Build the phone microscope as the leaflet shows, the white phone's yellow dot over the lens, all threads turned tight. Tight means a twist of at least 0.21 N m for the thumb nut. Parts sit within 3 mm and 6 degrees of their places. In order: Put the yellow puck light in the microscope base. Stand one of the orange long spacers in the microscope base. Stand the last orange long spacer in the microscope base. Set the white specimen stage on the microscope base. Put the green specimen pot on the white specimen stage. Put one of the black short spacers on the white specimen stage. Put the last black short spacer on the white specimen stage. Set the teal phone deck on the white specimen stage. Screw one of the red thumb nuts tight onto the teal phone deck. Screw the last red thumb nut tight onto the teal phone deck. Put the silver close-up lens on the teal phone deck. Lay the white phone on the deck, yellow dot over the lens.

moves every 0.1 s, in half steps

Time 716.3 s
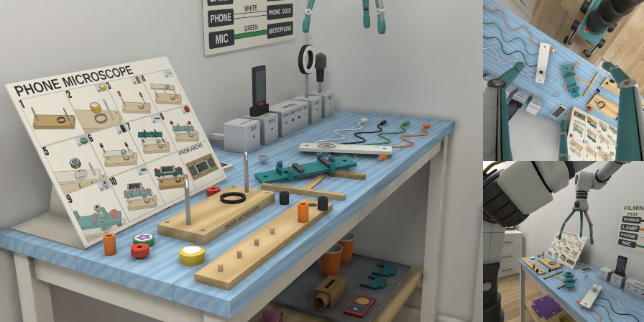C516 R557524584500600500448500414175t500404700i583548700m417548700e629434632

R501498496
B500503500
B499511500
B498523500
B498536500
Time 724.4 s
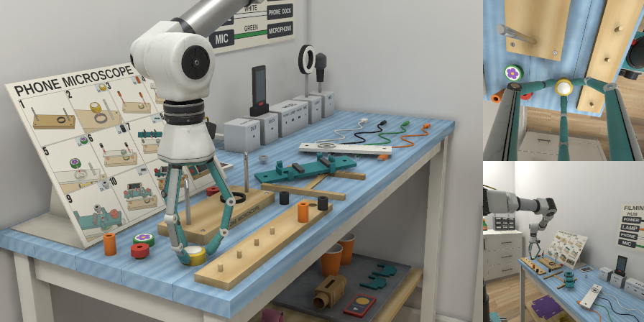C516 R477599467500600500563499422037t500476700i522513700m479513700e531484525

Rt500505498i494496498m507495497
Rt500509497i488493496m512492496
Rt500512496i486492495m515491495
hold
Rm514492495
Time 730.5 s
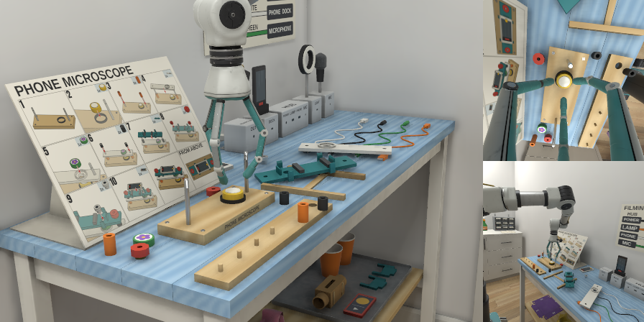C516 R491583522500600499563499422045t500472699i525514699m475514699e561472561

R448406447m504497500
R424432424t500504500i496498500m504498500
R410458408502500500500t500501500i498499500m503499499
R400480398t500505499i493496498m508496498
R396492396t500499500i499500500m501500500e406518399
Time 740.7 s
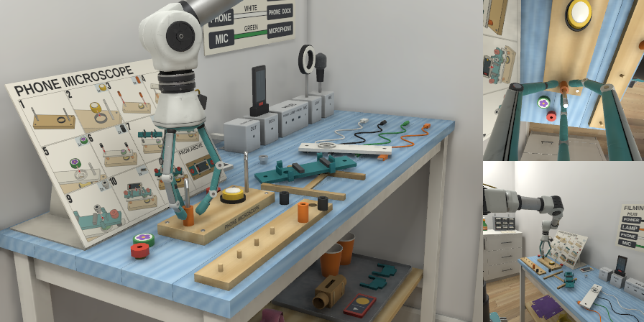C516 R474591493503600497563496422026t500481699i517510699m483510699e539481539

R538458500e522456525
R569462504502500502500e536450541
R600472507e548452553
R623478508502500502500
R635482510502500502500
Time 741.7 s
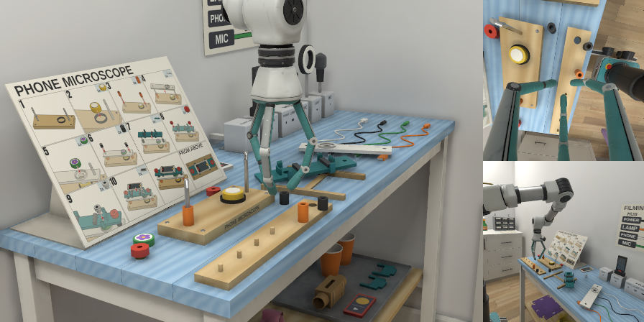C516 R514583497500600499563500422033t500477699i519512699m481511699e559463557

R577492503
R555494502502500500500e530500522
R532496499e521512519
R516500498e515522518
hold
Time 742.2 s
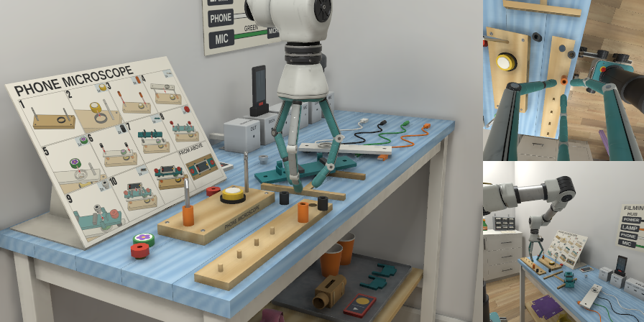C516 R523582498499600500563500422033t500477699i520512699m481511699e564463561

R502502498
hold
hold
hold
R502514498
R502532498
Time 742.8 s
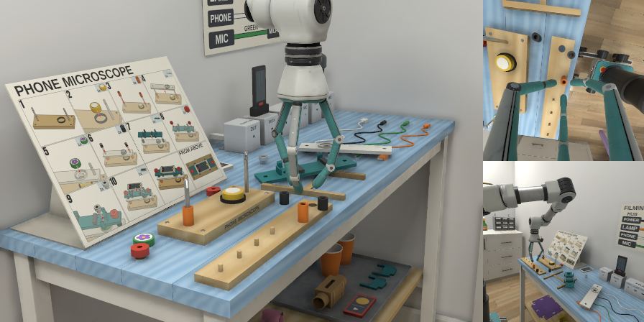C516 R523583498500600500563500422033t500477699i520512699m481511699e564465561

R502546500
R500550500
R502544498
R502534498
R502522498500500500500
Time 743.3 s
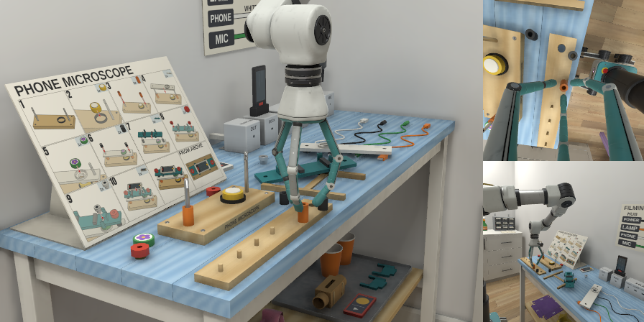C516 R523592498500600500563500422033t500477699i520512699m481511699e562470561

hold
hold
Rt500501500i498499500m502499500
Rt500503500i496497500m504498500
hold
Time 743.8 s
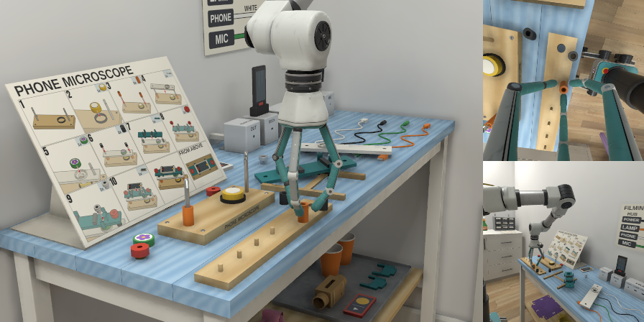C516 R523593498500600500563500422027t500479699i517510699m483510699e561471561

Rt500503500i496498500m504498500
Rt500503500i496498500m504498500
Rt500503500i496498500m504498500
Rt500503500i496498500m504498500
Rt500503500i496498500m504498500
Rt500503501i496497500m504497500
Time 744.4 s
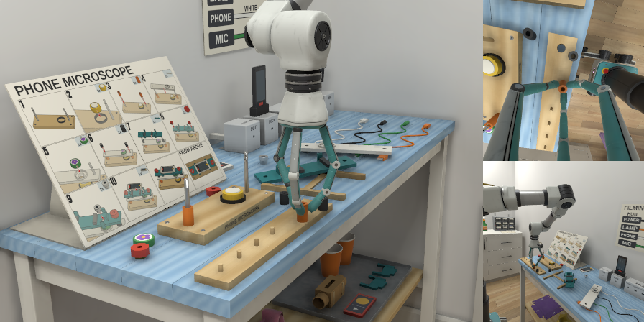C516 R523593498500600500563500422016t500484699i511507700m489507700e561471561

Rt500501500i497498499m503498499
Rt500505498i492495496m508495496
Rt500509496i487493494m513492494
Rt500510496i487493494
Ri488493495
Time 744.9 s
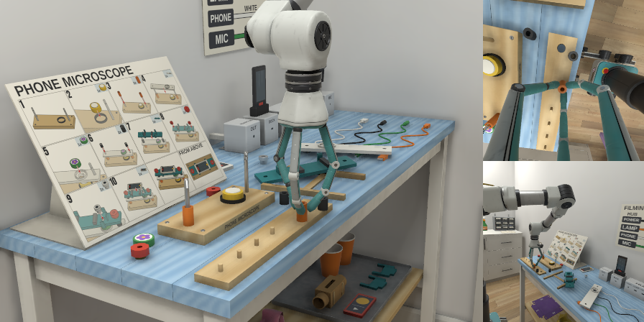C516 R523593498500600500563500422013t500484698i510506699m490506699e562471561

hold
hold
R502480498
R498462500t500506499i492496498m508494497
R488440516e528466512
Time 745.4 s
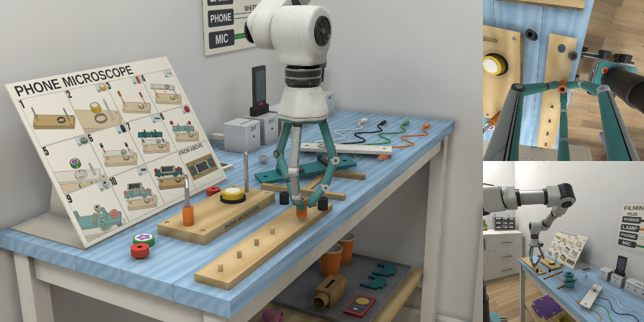C516 R523590498500600500563500422014t500484699i510506699m490506699e562470561

R477430534e539464518
R460430558i492496497e550468527
R445436579e550478527
R435442595e549488527
R430444599e542490522
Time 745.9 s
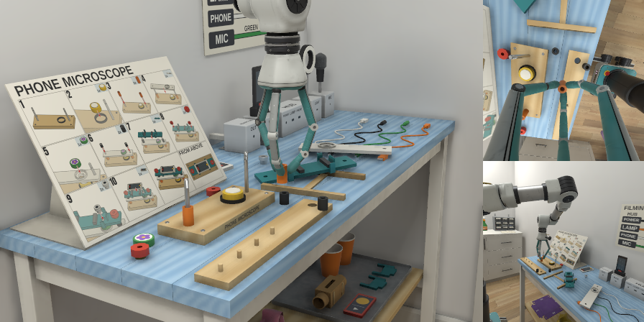C516 R514578511500600500563500422014t500484699i510506699m489506699e570464565

R430446599
R433448595500500502500
R440452586
R450460572
R462470554
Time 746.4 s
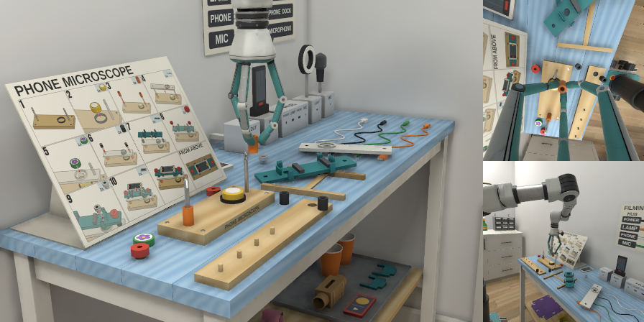C516 R502569529499600499563500422014t500484699i510506699m489506699e575464568

R473480536
R485490520
R493498509
R498504502
hold
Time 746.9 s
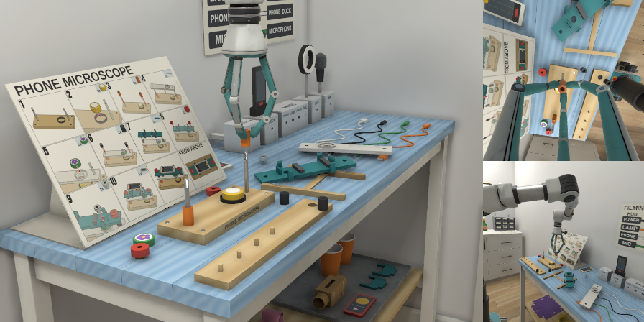C516 R499568533499600500563500422014t500484699i510506699m489506699e575464568

hold
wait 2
R499506496
R499514496502500500500
R499518496
R499516496
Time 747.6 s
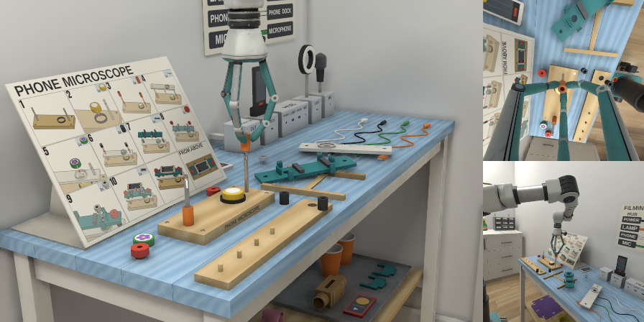C516 R499571533499600500563501422014t500484699i510506699m489506699e574465568

R501514496
R502514498
R502520498
R502528498
R502538498
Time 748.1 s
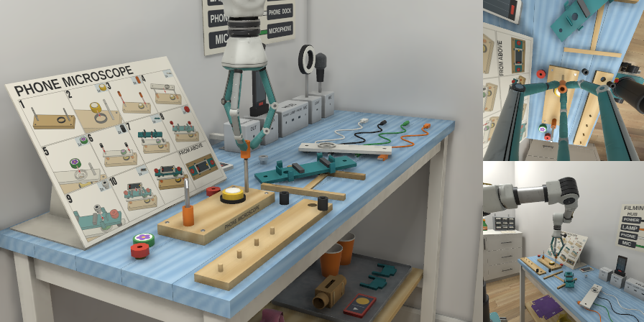C516 R499574533499600500563501422014t500484699i510506699m489506699e573467568

R500548498
R500554498e486528498
R499560496e483530496
R502556498500500500500t500507498m507494497
R502554498
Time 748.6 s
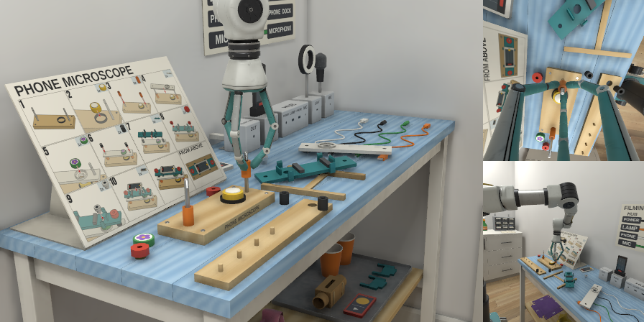C516 R499584533500600500563501422014t500484699i510506699m489506699e571472567

R502542498
R500530498
R501520496
R500514498t500507497m509494496
Rt500508497i491495496
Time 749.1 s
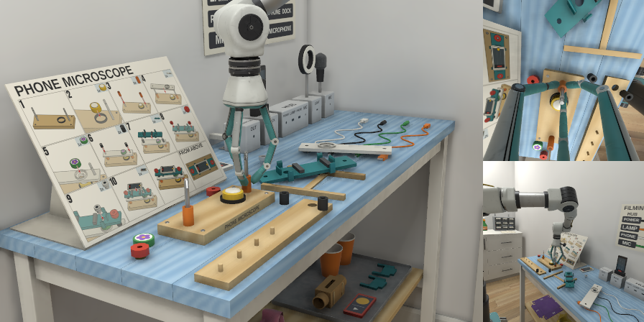C516 R499591533500600500563500422014t500484699i510506699m489506699e569475567

Rm509493496
Ri490494496m510492496
Rt500509497i489493495m511492495
Ri488493495m512491495
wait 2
Rt500505499i494497498m506496498
Rt500501500i500500501m500500501
Rt500499500i501500500m499500500
Rt500498500i501501500m499501500
R501500496t500498500i502501499m498501499
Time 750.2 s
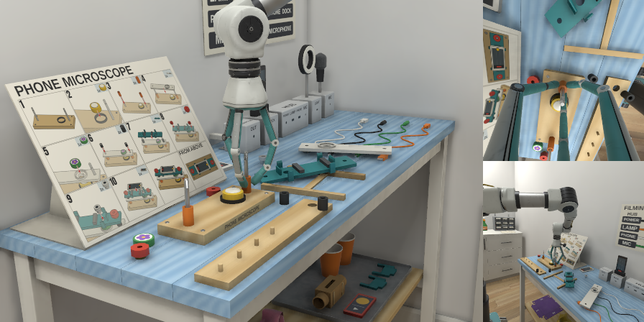C516 R499592533500600500563500422017t500483698i511507699m488507699e569476567

Rt500497500m498501500
Ri503501500m497501500
R502498498i505503500m495502500
Rt500499501i505503501
Rt500499501m497502501
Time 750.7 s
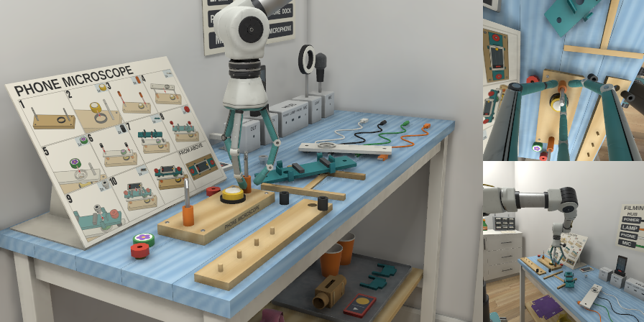C516 R499592533500600500563500422027t500480699i517510699m483509699e569476567

hold
Rm499501500
Ri501500500
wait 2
R500478498t500499500
R502454498
R502420498
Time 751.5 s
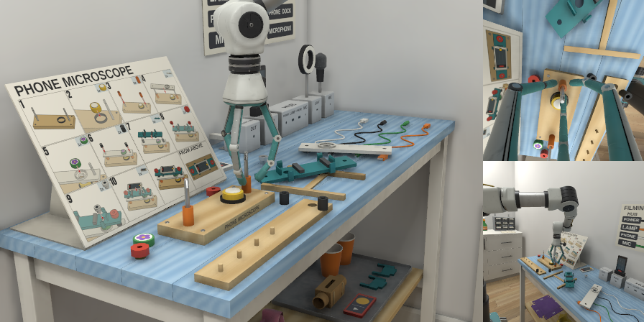C516 R499590533500600500563500422031t500478699i519511700m481511699e570475567

R504396501
R515382516
R527382534500494498500t500497500i503502500m497502500e564444521
R540410553500470498500t500492500i507505500m493504500
R550444563500442500500t500487500i512507500m488507500
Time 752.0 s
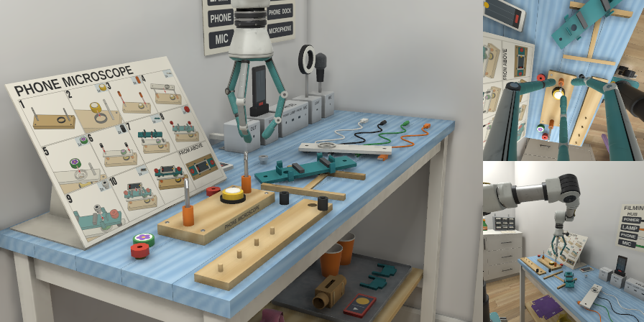C516 R503569539499600500568501427042t500472700i523514700m476514699e579465570

R560482580500420500500t500484500i514508500m486508500
R573506596500410500500t500483500i515509500m485509500
R581518609502408500500t500483500i515509500m485509500
R588524614502406500500e610534534
R590526618502406500500e611532528
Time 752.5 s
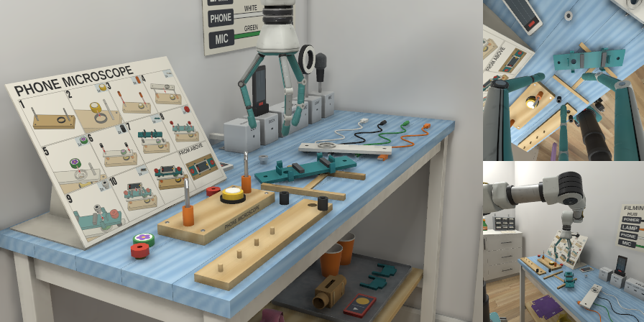C516 R517571558499600500597501477091t500448700i544526700m455526699e598469577

R590526618502406500500e604530521
R588524618502408500500e604538517
R588524616502408500500e601546513
R588526618500408500500e597550510
R588526618500406500500
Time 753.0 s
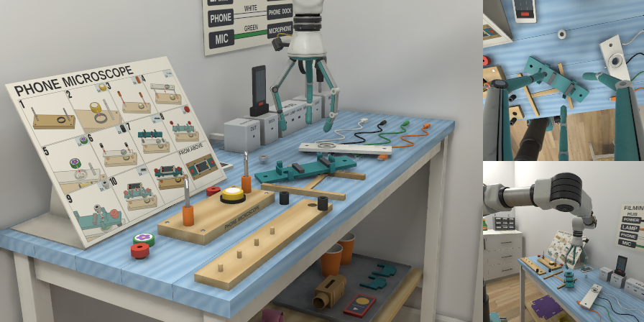C516 R534576581499600499593501538092t500448700i545526700m455526699e618476581

R590526618500406500500
R590524618502406500500
R588524616502408500500
R586524615502410500500
R578522604502420500500e536516497
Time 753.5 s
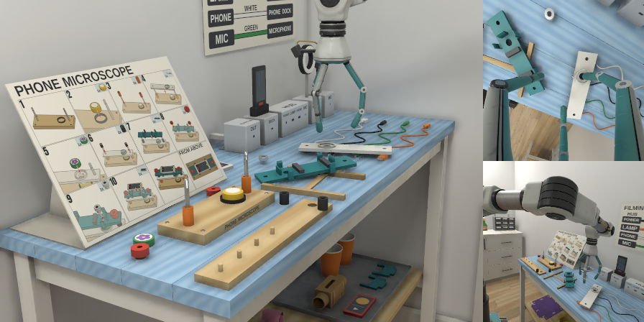C516 R551581604500600499554501584092t500448700i545526700m455526699e632482580

R568518589502430500500
R552512565502446500500
R537508545502460500500
R522506525
R510504513
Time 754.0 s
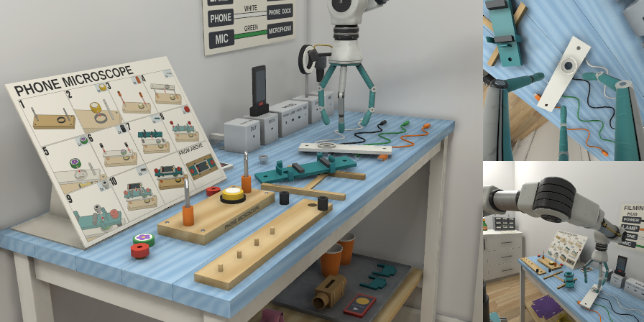C516 R560584616500600499526501597092t500448700i545526700m455526699e637484580

hold
R502500500500498500500
hold
hold
hold
R499496496
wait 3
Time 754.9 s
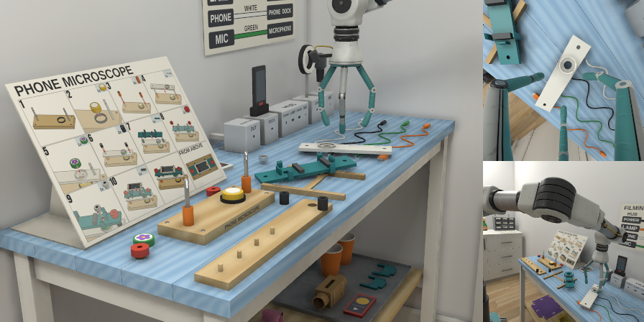C516 R560585616500600499525501597092t500448700i545526700m455526699e637484580

hold
hold
R499494496
hold
hold
R501496496
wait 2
R501512496
R501526496502500500500
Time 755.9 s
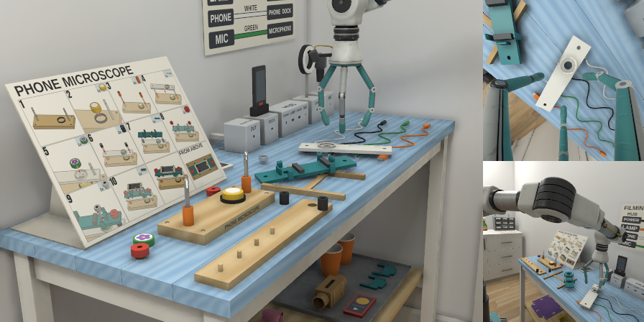C516 R560585616500600499525501597092t500448700i545526700m455526699e637484580

R503544495
R503552495
R503552495
R501546496
R501538496
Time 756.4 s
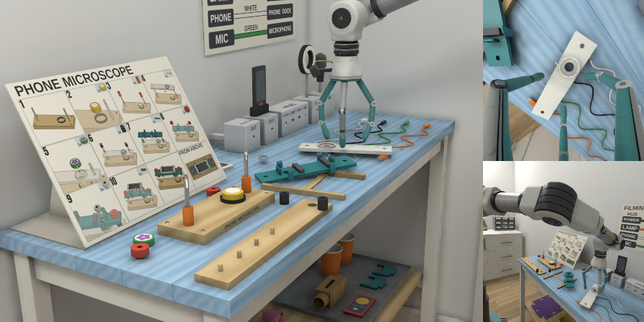C516 R560594616500600500525500597092t500448700i545526700m455526699e634486580

R501528496
R501516496
hold
hold
Rt500503500i498498500m502498500
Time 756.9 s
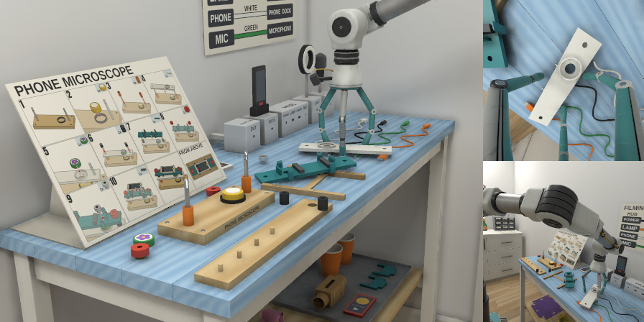C516 R560598616500600500525500597092t500448700i545526700m455526699e633488580

Rt500505500i496497500m504497500
Rt500505500m504497500
Rt500505500i496498500m505498500
Rt500505500i496498500m504498500
Rt500505500i496498500m504498500
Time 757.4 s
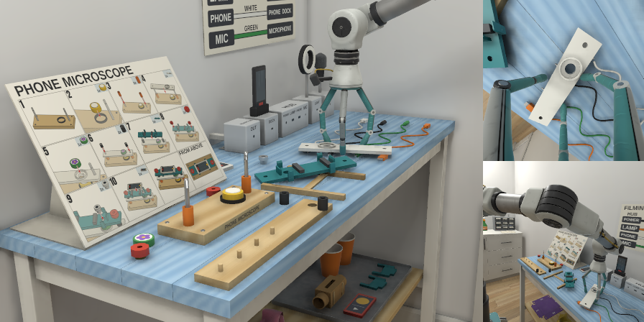C516 R560598616500600500525500597078t500455700i540523700m460523699e633488580

Rt500505500i496497500m504497500
Rt500505500i496497500m504497500
Rt500505500i496497500m504497500
Rt500500499i500500499m504497500
Rt500499500i501500500m504497500
Rm504497500
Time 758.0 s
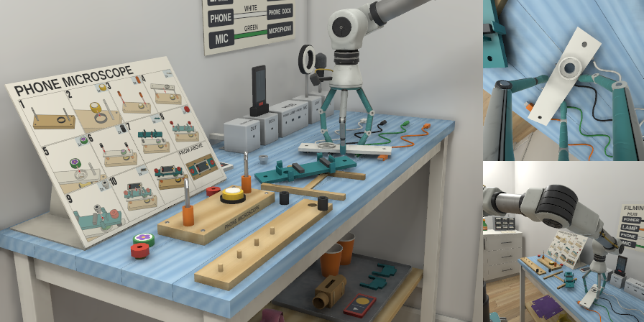C516 R560598616500600500525500597071t500457700i537521700m466520700e634488580

Rt500506499i495497499m503498499
Rt500511498i488493498m507495498
Rt500514497i485491497m511492497
Rt500513498i490491498m511491498
Rt500514498m510489498
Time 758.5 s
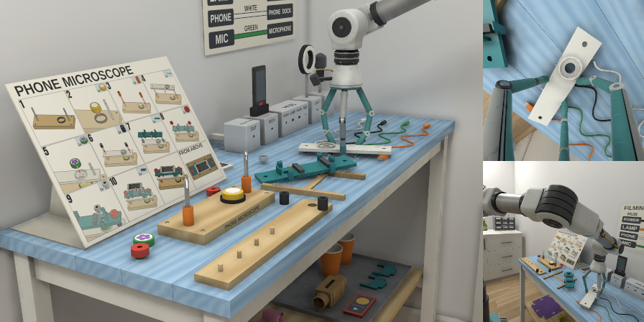C516 R560598616500600500525500597061t500460699i529520698m471520699e634488580

Rt500513498i496490499m507489498
Rm506488498
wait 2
Ri496489498m505488498
hold
Ri497489499
R500492498i498490499m504488498
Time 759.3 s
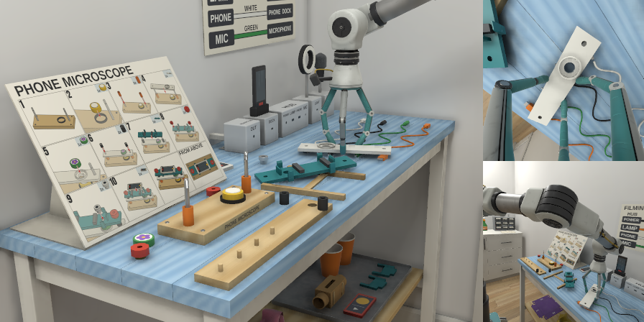C516 R560598616500600500525500597061t500459699i529518699m471519699e634488580

R499474496
R497454490500502500500
R484440472500512500500
R468438448500524500500e498480500
R448446421500540500500e482478503
